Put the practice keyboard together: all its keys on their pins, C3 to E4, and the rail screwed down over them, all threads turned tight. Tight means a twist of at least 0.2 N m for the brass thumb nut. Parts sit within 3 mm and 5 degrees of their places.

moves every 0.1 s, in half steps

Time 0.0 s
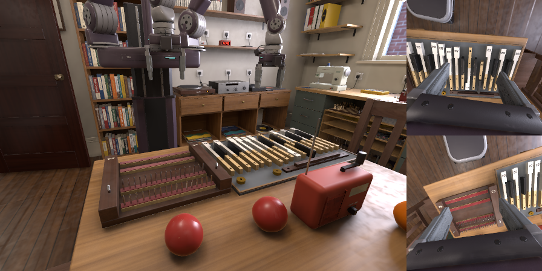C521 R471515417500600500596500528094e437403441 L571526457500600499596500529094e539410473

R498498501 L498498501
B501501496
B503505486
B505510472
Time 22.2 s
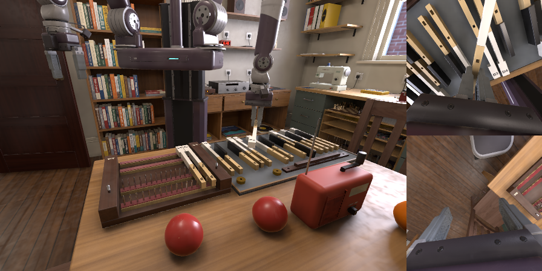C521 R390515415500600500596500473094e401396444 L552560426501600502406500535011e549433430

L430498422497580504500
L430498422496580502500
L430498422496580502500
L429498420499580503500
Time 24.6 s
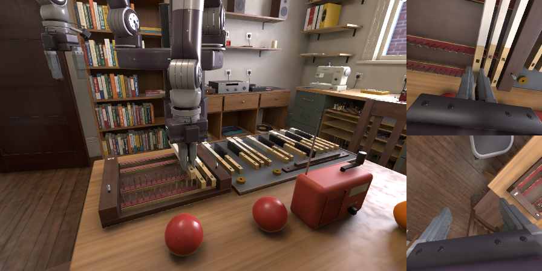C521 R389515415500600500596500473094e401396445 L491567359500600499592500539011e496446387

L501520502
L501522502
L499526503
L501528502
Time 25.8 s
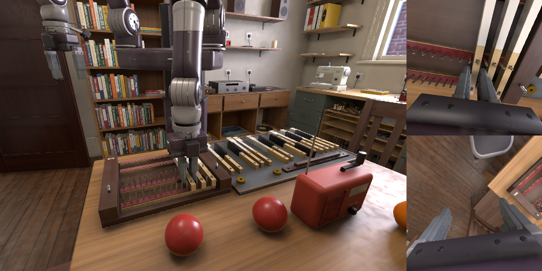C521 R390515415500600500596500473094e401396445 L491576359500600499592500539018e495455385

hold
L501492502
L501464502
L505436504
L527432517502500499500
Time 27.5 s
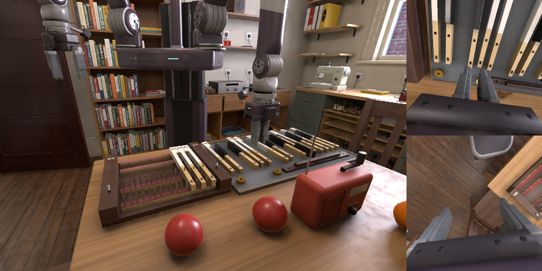C521 R390515415500600500596500473094e401396445 L549562392500600500592500539018e543437402

L600496558e574502558
L602496557e570504560
L600498558
L601498560502500499500
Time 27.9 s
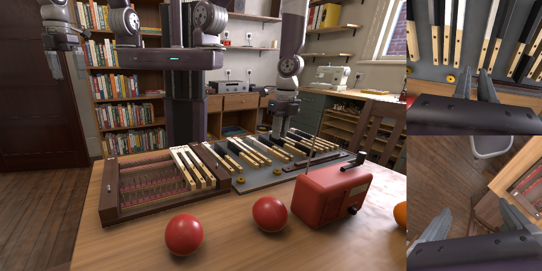C521 R390515415500600500596500473094e401396444 L570562404499600499592501539018e558437415

L601498560
L600498561
L600500561
L596510558
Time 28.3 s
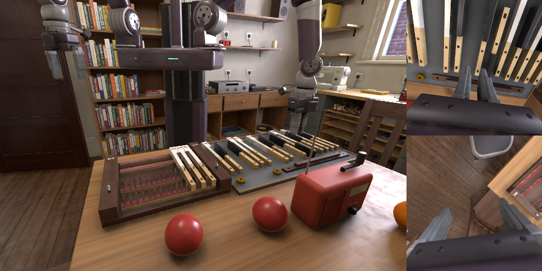C521 R390515415500600500596500473094e401396445 L588562414499600499592501539018e569440427

L584526553
L561548538
L534560523
L515542510
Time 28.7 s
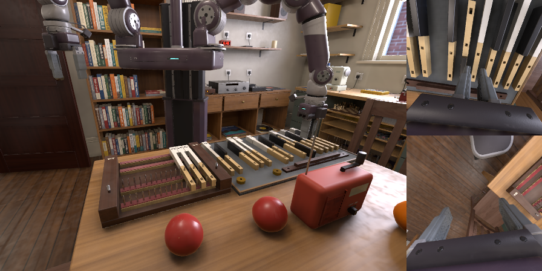C521 R390515415500600500596500473094e401396445 L605571423499600500592501539018e576452434

hold
hold
L498498501
L498502501
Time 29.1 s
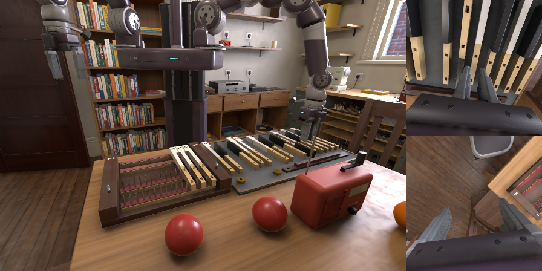C521 R390515415500600500596500473094e401396445 L605573424500600500592500539018e577454434

L499512498
L498522496
L496530497
L497528499
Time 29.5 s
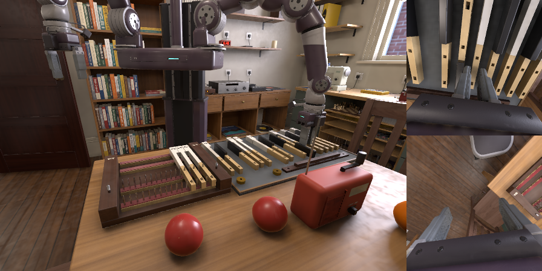C521 R390515415500600500596500473094e401396445 L605578423500600500592500539018e577458433

L498516501
L498504501
hold
L498498501
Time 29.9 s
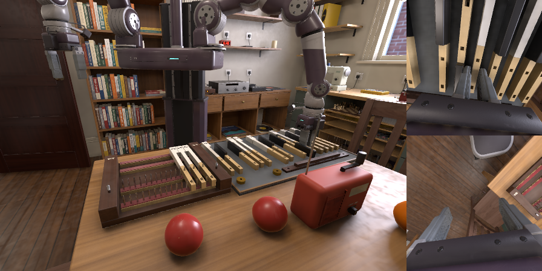C521 R390515415500600500596500473094e401396445 L605581423500600500592500539018e577460433

L500498500500500500482
hold
hold
hold
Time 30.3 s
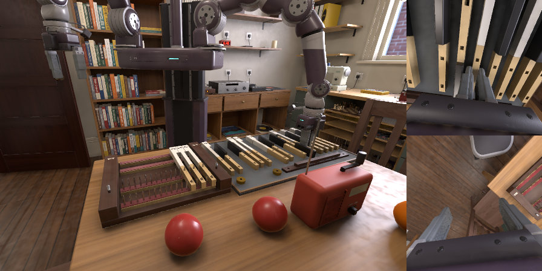C521 R390515415500600500596500473094e401396445 L605581423500600500592500539011e577460433

L498492501
L499466503
L498434501
L492414497
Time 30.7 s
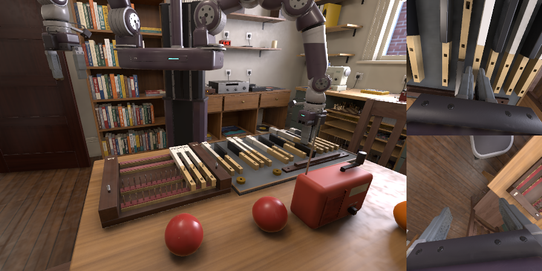C521 R390515415500600500596500473094e401396445 L605574423501600500592500539011e576454433

L479410491
L453428475
L428454461
L410480453
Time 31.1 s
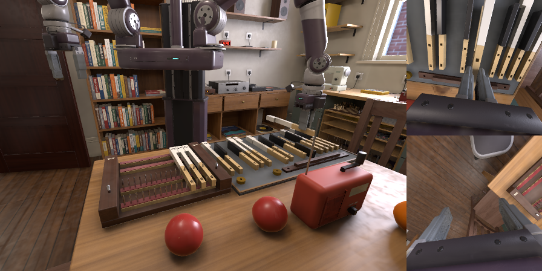C521 R390515415500600500596500473094e401396445 L596559418501600500592499539011e570438430

L405492448
L404498446
L402500447
L401500448
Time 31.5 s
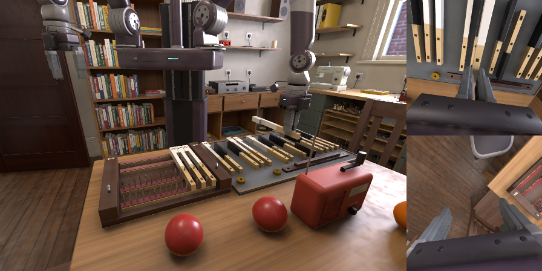C521 R390515415500600500596500473094e401396445 L579559408501600501592499539011e560435418

L401500448
L402500447
L403498449
L401498450
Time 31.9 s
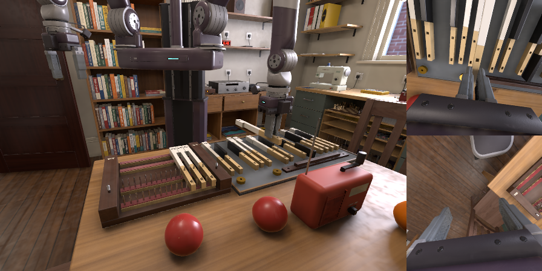C521 R390515415500600500596500473094e401396445 L556559396501600501592499539011e547434407

L401500450
L402500447
L402500447
L403500449
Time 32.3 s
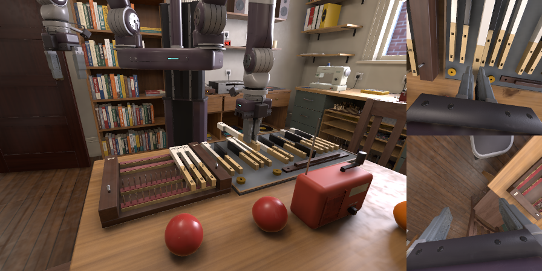C521 R390515415500600500596500473094e401396445 L535559384500600501592499539011e530434397

L403500449
L403500449498500501500
L403500449
L402500447
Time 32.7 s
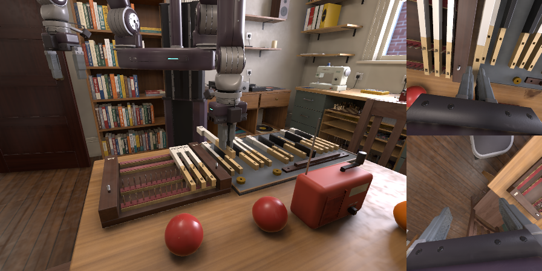C521 R390515415500600500596500473094e401396445 L515559373501600500592499540011e513435392

L402500447
L403500449
L408502449
L424514459501500502500
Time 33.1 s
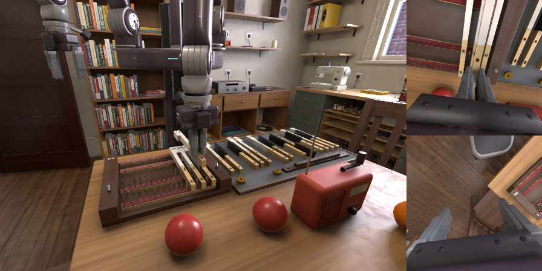C521 R389515415500600500596500473094e401396445 L495560362500600500592499539011e499439389

L444526471
L470520486
L489506497499500503500
hold
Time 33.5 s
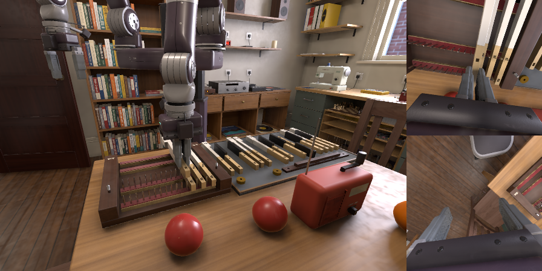C521 R389515415500600500596500473094e401396445 L487564358500600501592500539011e494444387

hold
hold
hold
L500500500
